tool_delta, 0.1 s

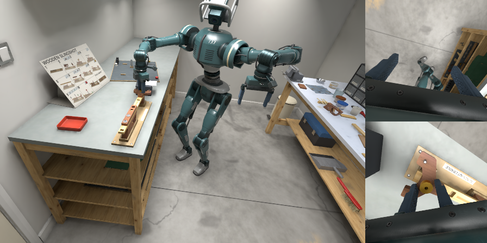R -196 568 1087, 1 100 -1, 61 -1 -79, 35. L 372 422 783, 1 100 0, -100 1 4, 110. Base. Camera 690, 6 58 81, 99 -10 0

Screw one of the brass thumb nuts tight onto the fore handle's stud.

R500500500500500448500 L500500500 B500500500
